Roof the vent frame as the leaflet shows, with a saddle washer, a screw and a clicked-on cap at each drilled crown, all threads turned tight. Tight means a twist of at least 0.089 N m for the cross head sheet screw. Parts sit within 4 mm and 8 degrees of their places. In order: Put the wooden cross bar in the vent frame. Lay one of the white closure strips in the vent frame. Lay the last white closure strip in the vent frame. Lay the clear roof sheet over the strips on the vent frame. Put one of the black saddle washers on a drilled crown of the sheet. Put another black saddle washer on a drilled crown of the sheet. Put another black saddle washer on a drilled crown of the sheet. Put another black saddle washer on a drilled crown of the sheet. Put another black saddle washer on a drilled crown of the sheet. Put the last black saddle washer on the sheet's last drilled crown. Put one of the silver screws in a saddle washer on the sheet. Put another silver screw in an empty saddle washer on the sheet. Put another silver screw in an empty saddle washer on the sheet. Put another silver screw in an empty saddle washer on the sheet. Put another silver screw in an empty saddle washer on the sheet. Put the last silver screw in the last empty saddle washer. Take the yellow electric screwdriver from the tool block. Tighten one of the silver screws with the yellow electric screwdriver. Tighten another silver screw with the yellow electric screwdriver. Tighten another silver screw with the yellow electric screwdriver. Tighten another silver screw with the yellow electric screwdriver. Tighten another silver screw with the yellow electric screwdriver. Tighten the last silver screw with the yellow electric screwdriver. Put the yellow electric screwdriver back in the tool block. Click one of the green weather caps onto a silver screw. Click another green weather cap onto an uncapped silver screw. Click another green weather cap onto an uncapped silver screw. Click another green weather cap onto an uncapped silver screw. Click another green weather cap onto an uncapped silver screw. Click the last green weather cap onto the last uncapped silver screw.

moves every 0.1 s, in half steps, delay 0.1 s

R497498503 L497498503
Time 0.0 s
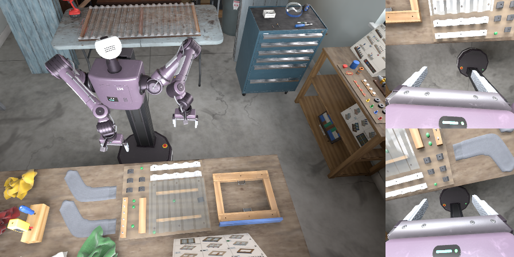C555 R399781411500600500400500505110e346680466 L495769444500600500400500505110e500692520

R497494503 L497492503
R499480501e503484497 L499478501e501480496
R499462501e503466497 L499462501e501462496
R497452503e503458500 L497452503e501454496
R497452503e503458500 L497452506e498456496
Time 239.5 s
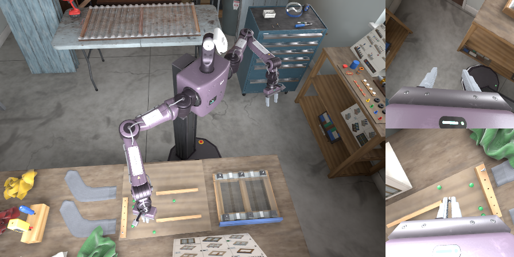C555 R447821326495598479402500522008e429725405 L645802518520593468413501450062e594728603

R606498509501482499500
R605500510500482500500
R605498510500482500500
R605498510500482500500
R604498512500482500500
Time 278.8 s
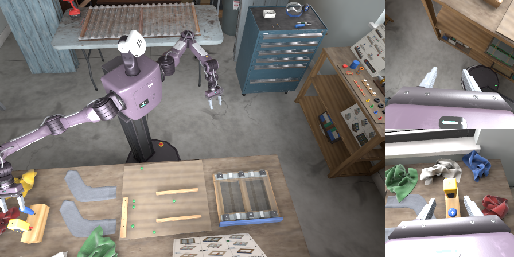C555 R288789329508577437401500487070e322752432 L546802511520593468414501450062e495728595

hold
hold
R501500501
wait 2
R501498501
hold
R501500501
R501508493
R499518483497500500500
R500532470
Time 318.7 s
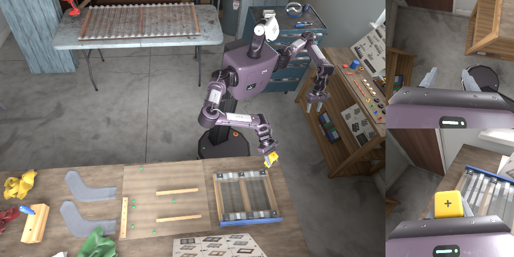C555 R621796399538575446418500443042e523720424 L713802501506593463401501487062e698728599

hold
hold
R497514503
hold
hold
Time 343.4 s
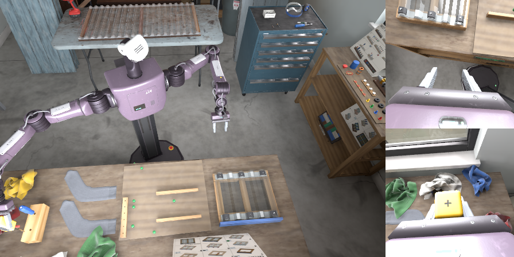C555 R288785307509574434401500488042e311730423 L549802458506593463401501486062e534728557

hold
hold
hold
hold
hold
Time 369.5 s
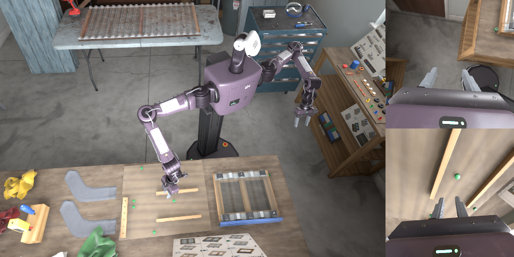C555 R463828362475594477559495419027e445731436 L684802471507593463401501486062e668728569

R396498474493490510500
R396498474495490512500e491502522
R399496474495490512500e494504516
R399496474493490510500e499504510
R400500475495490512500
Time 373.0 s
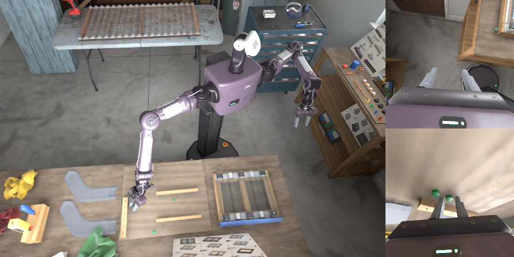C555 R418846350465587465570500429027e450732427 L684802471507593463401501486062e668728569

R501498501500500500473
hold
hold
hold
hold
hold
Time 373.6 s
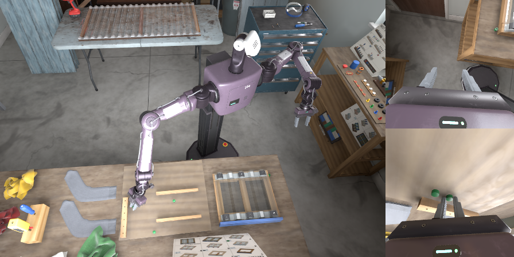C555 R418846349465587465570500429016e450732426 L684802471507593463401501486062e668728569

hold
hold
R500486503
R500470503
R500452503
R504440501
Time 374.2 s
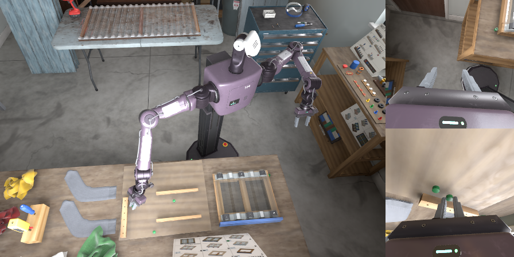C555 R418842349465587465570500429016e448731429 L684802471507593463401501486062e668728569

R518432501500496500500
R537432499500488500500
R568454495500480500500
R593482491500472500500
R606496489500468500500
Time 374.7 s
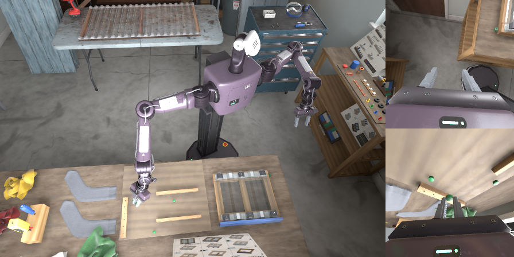C555 R429827348469587461578500437016e443730441 L684802471507593463401501486062e668728569

R607500490500468500500
R607500490500468500500
R607498490500468500500
R606498492500468500500
R607500493500468500500
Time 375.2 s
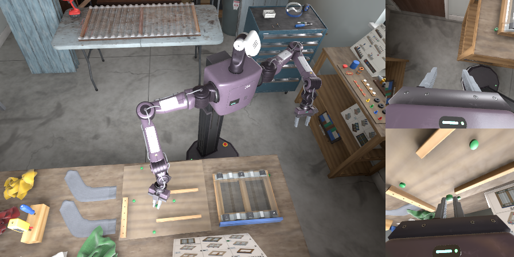C555 R458827345481587454593501464016e444729438 L684802471507593463401501486062e668728569

R609500492499468499500
R606500492500468497500
R606498492501468499500
R607498493500468500500
R607498493500468500500
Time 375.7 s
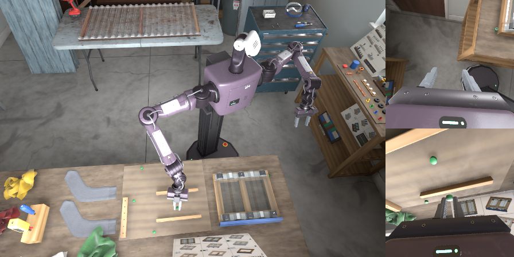C555 R488827343497587450600500494016e448729430 L684802471507593463401501486062e668728569

R606498492500468500500
R606500495499468499500
R606500495499470499500e538502448
R607498493500468500500
R606496492500468500500
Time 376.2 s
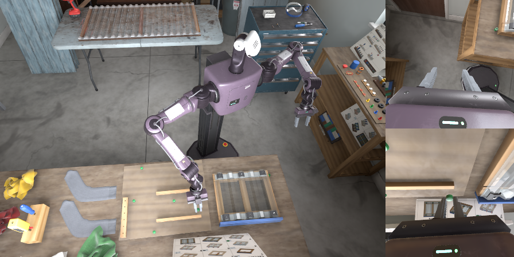C555 R517828340512586451597500524016e456731417 L684802471507593463401501486062e668728569

R605500496500468500500
R603498495500470500500
R596498496500472500500
R585498497499474499500
R559498498499480499500e539498473
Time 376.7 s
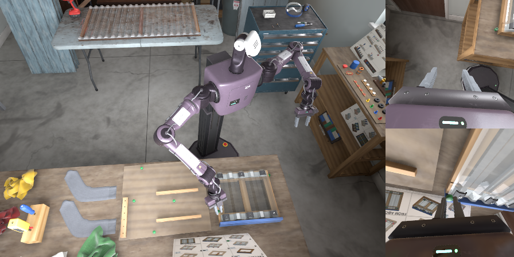C555 R546828338525587457586500550016e470732404 L684802471506593463401501486062e668728569

R537498499500488500500
R517496499
R503498503
hold
hold
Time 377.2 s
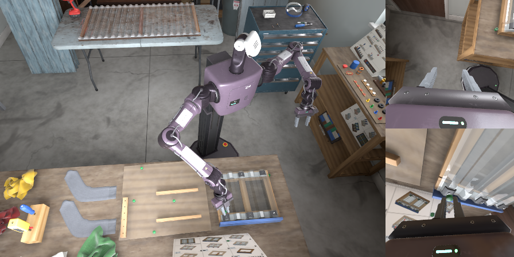C555 R553828338528587459582500557016e475732400 L684802471506593463401501486062e668728569

hold
hold
R497500500
hold
R496498502
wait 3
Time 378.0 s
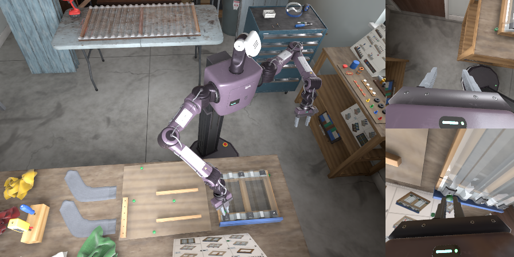C555 R552828338528587459582500557016e475732400 L684802471506593463401501486062e668728569

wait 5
R503504494
R508508488
R511510485
R511512485
R508512488
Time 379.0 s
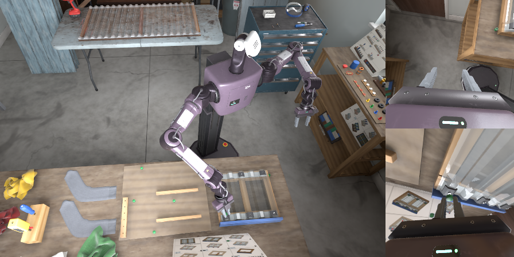C555 R554830335528587459582500557016e478733399 L684802471506593463401501486062e668728569

R503510494
R500510497
R497512500
R499512501
R499512501
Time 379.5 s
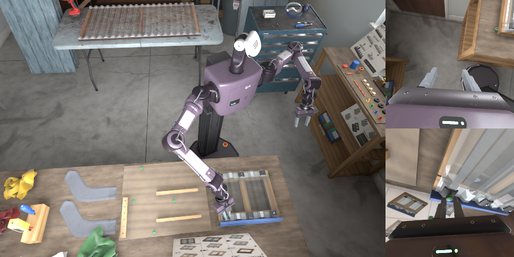C555 R555833334528587459582500557016e481734397 L684802471506593463401501486062e668728569

R499510501
R497512503
R497514503
hold
hold
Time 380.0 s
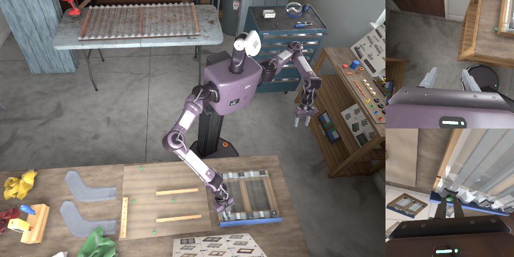C555 R555834334528586458582500557016e481735397 L684802471506593463401501486062e668728569

R499508501
R499504501
R499500501
R499496501
hold
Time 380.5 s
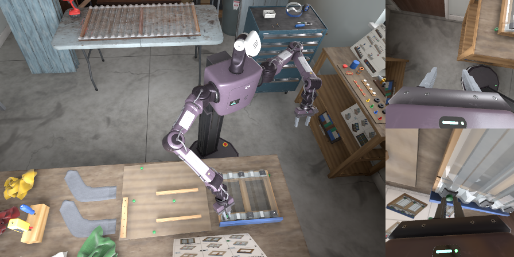C555 R555834334528587459582500557016e481735397 L684802471506593463401501486062e668728569

hold
hold
R499496501500500500510
R499496501500500500507
hold
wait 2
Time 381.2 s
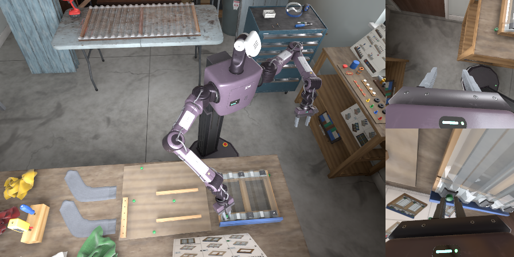C555 R556834333528587459582500557025e481735397 L684802471506593463401501486062e668728569

hold
hold
hold
R499486501
R493472505500500500507
R467470513501500501500
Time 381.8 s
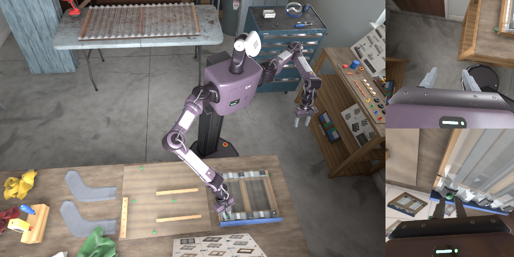C555 R555832333528587459582500557023e481734397 L684802471506593463401501486062e668728569

R434478524506500503500
R411486532507500504500
R398496536509500505500
R394500535509500505500
R394502535509500505500
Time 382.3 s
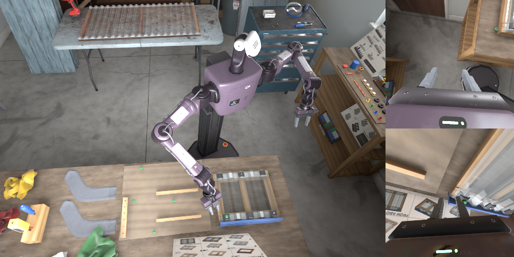C555 R534828341525590464582500557030e467731407 L684802471506593463401501486062e668728569

R395502536509498505500
R397502538509498505500
R397500538509500505500
R395500536509500505500
R395500536510500507500
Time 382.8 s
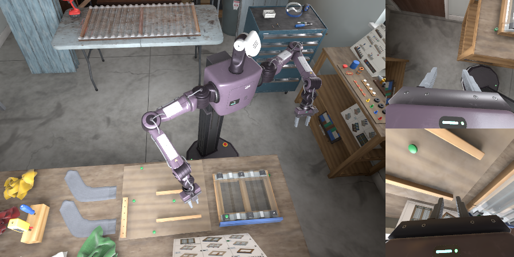C555 R506828350520594471582500557030e452730423 L684802471506593463401501486062e668728569

R398502536509500508500
R409512533507500507500
R425524528507500504500
R448536517
R471542511501500501500
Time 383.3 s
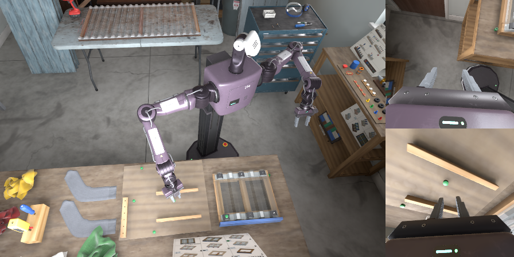C555 R481832359516596478582499557030e446729434 L684802471507593463401501486062e668728569

R486538506
R496530502
R500516503
hold
hold
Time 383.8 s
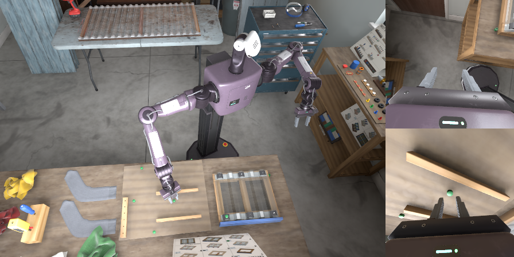C555 R479840359515597479582500557030e447730432 L684802471507593463401501486062e668728569

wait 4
R501498501
hold
hold
hold
R501506501
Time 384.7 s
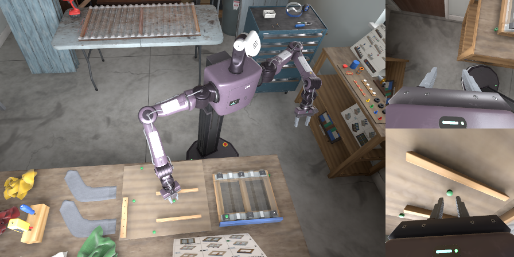C555 R479840359515597479582500557030e447730432 L684802471507593463401501486062e668728569

R502512504
R502518504
R500522503
R499520501
R499514501
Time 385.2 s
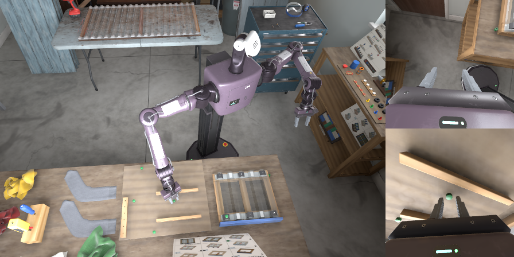C555 R479845360515597479582500557030e448730429 L684802471507593463401501486062e668728569

hold
R500500503
R500498503500500500470
hold
hold
hold
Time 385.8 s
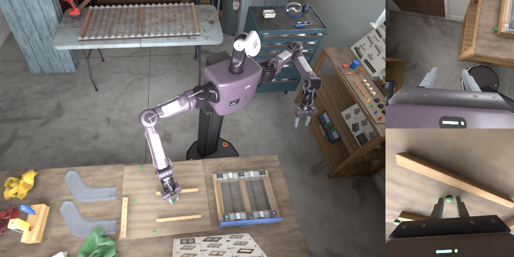C555 R479846360515597479582500557023e449731428 L684802471507593463401501486062e668728569

hold
hold
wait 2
R500488503
R500472503
R499454501
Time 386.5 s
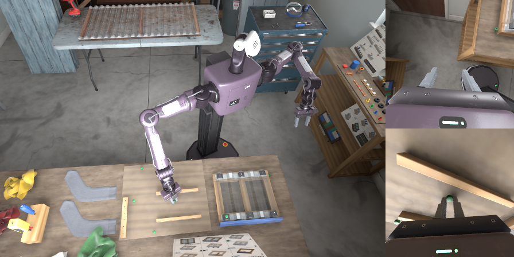C555 R479845360515597479582500557015e448730430 L684802471507593463401501486062e668728569

R504440501
R522430509500498500500
R543432518500492500500
R568456527500486500500
R588486538501482501500
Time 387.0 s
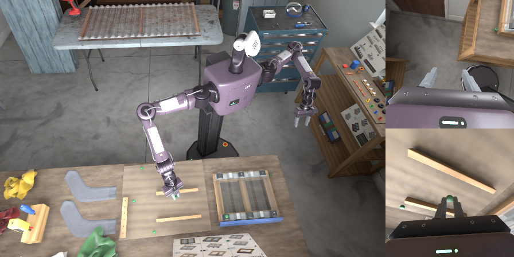C555 R486828362516596479580500561015e445728437 L684802471507593463401501486062e668728569

R596500540501482501500
R598500539500482500500
R596498540499480499500
R596498543501480499500
R598498542501482499500
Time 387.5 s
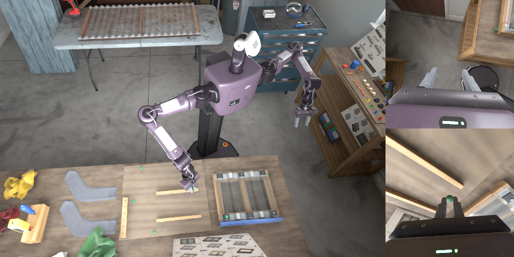C555 R509828371519597482569500573015e447729431 L684802471506593463401501486062e668728569

R596500540500482500500
R596500540500480500500
R596498540500480500500e544508437
R596498540500482500500e554502433
R593498540499482499500
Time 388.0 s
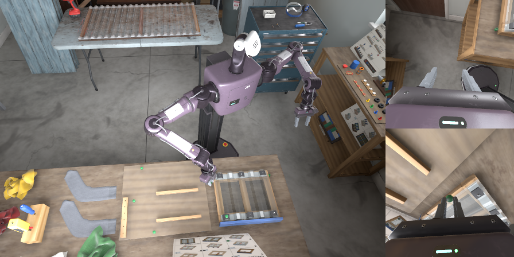C555 R536828383521597486555500584015e457732416 L684802471507593463401501486062e668728569

R593500540501480499500
R595500542501480499500
R595498542500482500500
R593498540499482499500
R586498536500482500500e589506457
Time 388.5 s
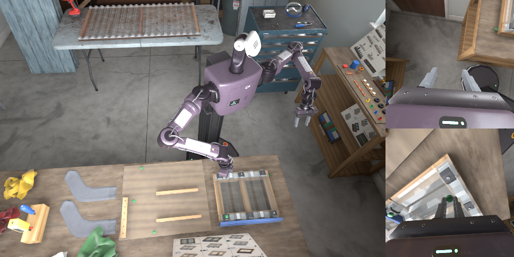C555 R566828394524597491537500593015e481735397 L684802471506593463401501486062e668728569

R576498533500484500500e584502466
R555498523499488499500
R532498516
R512498508501498499500
hold
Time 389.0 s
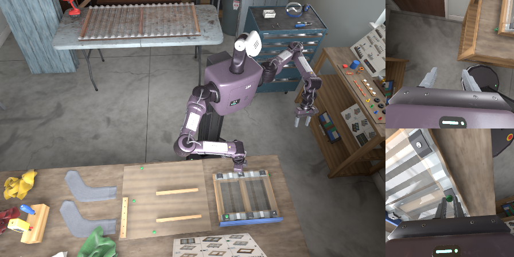C555 R581828401525597493527500596015e495736392 L684802471506593463401501486062e668728569

R497500500
hold
hold
hold
hold
R494498500
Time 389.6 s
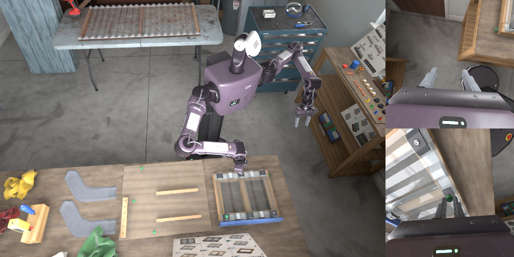C555 R582828401525597494527499596015e495736392 L684802471506593463401501486062e668728569

hold
R496500502
hold
hold
hold
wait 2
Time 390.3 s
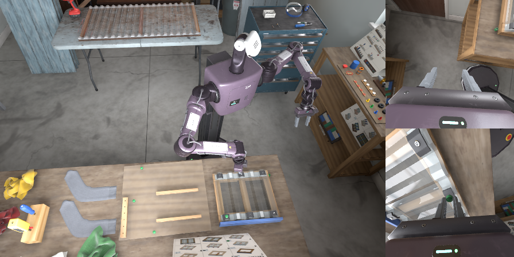C555 R581828401525597494527499596015e495736392 L684802471506593463401501486062e668728569

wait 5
R504504498
R513510495
R515516495
R513516495
R507514498
R500512500
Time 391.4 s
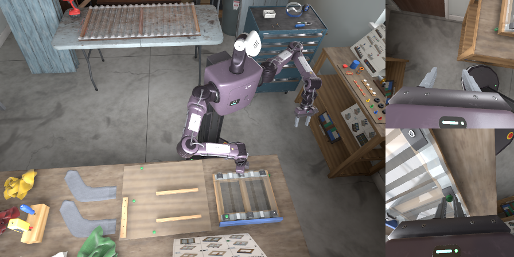C555 R585832400525597494527499596015e499738391 L684802471506593463401501486062e668728569

R496512502
R496512502
R499512501
R499512501
hold
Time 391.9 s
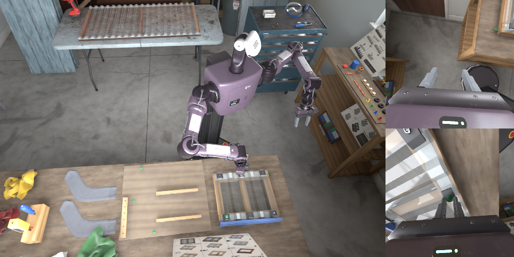C555 R585834400525597493527500596015e499739392 L684802471506593463401501486062e668728569

R497512500
hold
hold
R497508500
R497504500
R499500501
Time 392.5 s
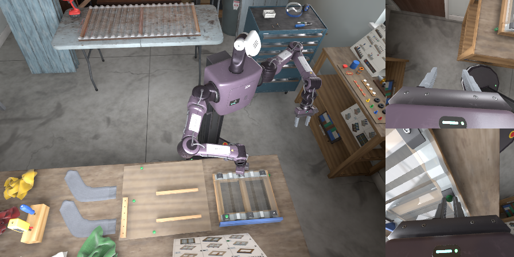C555 R585834400525597493527500596015e499739392 L684802471506593463401501486062e668728569

R499496501
hold
R499494501
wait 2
R499496501500500500510
R499496501500500500507
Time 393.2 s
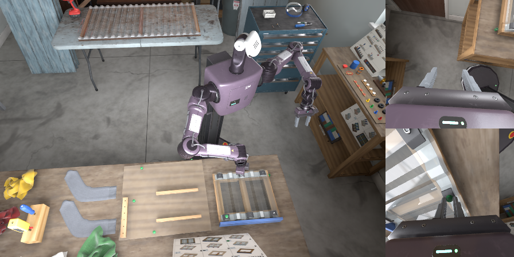C555 R585834400525597494527500596015e499739391 L684802471506593463401501486062e668728569

hold
hold
hold
hold
hold
hold
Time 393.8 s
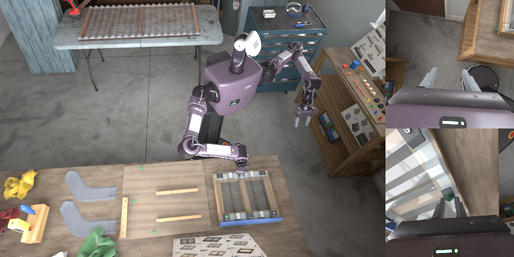C555 R585834400525597494527500596022e499739391 L684802471506593463401501486062e668728569

hold
R497486500
R490474502500500500507
R462474503500504500500
R428480507501508501500
R404488509502512504500
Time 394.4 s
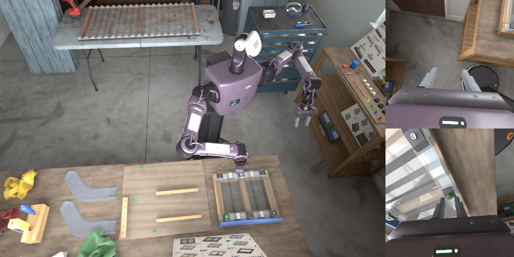C555 R580829400524597493529499596029e491736393 L684802471506593463401501486062e668728569

R393496510502512504500
R390500510504512504500e410484547
R390502510504514504500
R393500510503514506500
R391500511503512506500
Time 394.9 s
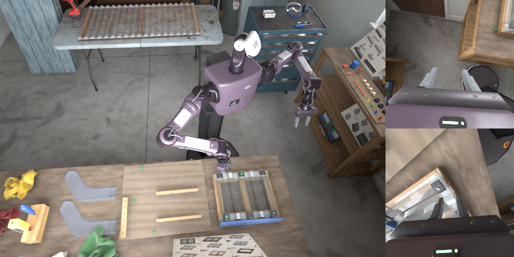C555 R554828402520598493539498592029e470733404 L684802471506593463401501486062e668728569

R390500513503512506500
R389502511504514504500
R390502510503514503500
R393500510502514504500
R391500511503514506500
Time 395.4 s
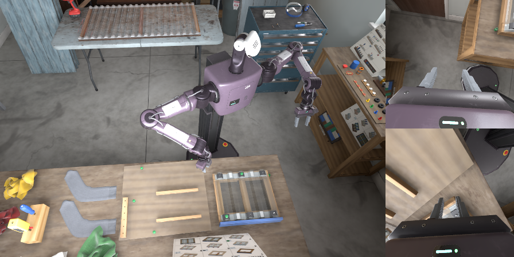C555 R524829405516599494550497586029e448730430 L684802471506593463401501486062e668728569

R390500510503512506500e467486600
R390500510503512506500e478488600
R393500510503514506500e486486591
R391500511504514504500
R391500511504514504500
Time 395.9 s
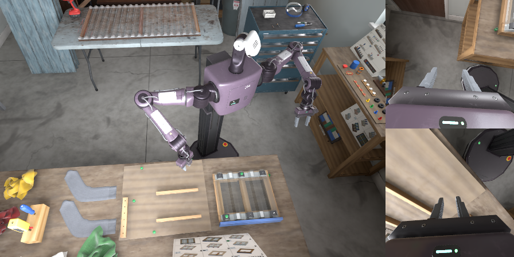C555 R494829407510599495561498579029e440725457 L684802471506593463401501486062e668728569

R391500511503512506500e501482561
R393498510502512504500e505488548
R391498511502514504500e506488538
R390500513503514506500e504488531
R391500511503514506500e503490517
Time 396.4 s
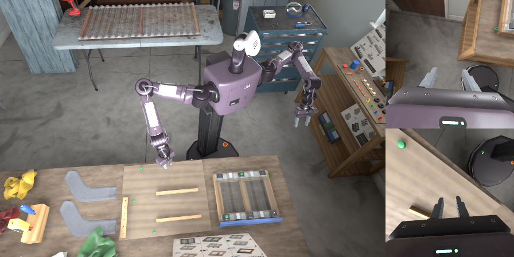C555 R464829410507600497571498571029e440721473 L684802471506593463401501486062e668728569

R391500511503514506500e503488508
R391500511503512506500e501494501
R394502511502512504500e500498497
R408512510502512504500e498502487
R427524508502512504500e496510477
